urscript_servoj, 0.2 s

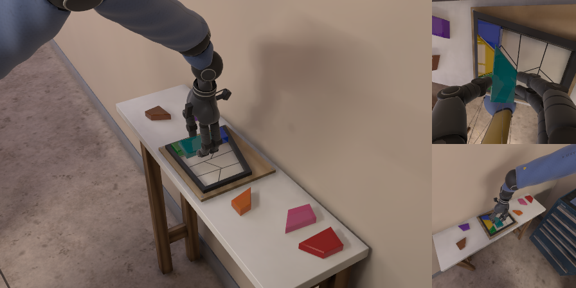R joints 9 129 -38 118 -36 28 -115, 473 -688 73, 15 19 -97, -61 -75 -24, 45, tips 0 -34 176, 15 33 178, -15 33 178. Torso joints 601. Base. Camera -515 -1110 820, 76 29 -58, 33 -94 -3
servoj([0.1610, 2.2433, -0.6611, 2.0647, -0.6319, 0.4969, -2.0077])
rq_move(180)
set_thumb([0.000, -0.034, 0.176])
set_index([0.015, 0.033, 0.178])
set_middle([-0.015, 0.033, 0.178])
set_torso([0.601])
set_base([0.000, 0.000, 0.0000])

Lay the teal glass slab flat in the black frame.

servoj([0.1582, 2.2409, -0.6606, 2.0644, -0.6318, 0.4940, -2.0079])
rq_move(206)
set_thumb([0.000, -0.010, 0.168])
set_index([0.015, 0.014, 0.173])
set_middle([-0.015, 0.014, 0.173])
